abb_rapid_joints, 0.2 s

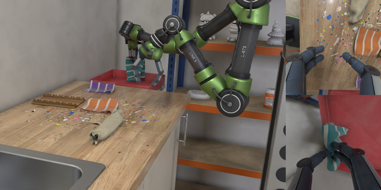R joints 8 42 63 -61 -91 -107, 699 -451 1008, 0 -37 -93, 0 93 -37, 0, tips 0 -11 145, 12 3 146, -12 4 146. L joints -9 -2 144 -12 -97 -169, 438 191 1042, 10 0 -99, 99 14 10, 42, tips 0 30 145, 12 -29 147, -12 -29 147. Torso joints 647. Base. Camera 93 1395 1330, 27 -92 -27, -95 -30 5
T_ROB_R: MoveAbsJ [7.6,42.5,62.9,-60.5,-90.6,-107.0], vmax, fine, tool0;
T_ROB_R: g_MoveTo 0.0;
T_ROB_R: Set_thumb [0.0,-10.6,144.7];
T_ROB_R: Set_index [11.5,3.4,145.9];
T_ROB_R: Set_middle [-11.5,3.6,146.2];
T_ROB_L: MoveAbsJ [-8.7,-2.2,144.0,-11.6,-96.8,-169.2], vmax, fine, tool0;
T_ROB_L: g_MoveTo 41.7;
T_ROB_L: Set_thumb [0.0,29.8,145.3];
T_ROB_L: Set_index [11.5,-29.0,146.7];
T_ROB_L: Set_middle [-11.5,-29.0,146.8];
Set_torso [646.6];
Set_base [0.0,0.0,0.0];

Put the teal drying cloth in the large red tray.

T_ROB_R: MoveAbsJ [6.9,41.9,60.8,-65.7,-88.7,-104.4], vmax, fine, tool0;
T_ROB_R: Set_thumb [0.0,-6.3,143.0];
T_ROB_R: Set_index [11.5,-0.5,144.1];
T_ROB_R: Set_middle [-11.5,0.5,145.1];
T_ROB_L: g_MoveTo 41.8;
T_ROB_L: Set_index [11.5,-29.1,146.7];
T_ROB_L: Set_middle [-11.5,-29.2,146.8];
Set_base [0.0,0.1,0.0];
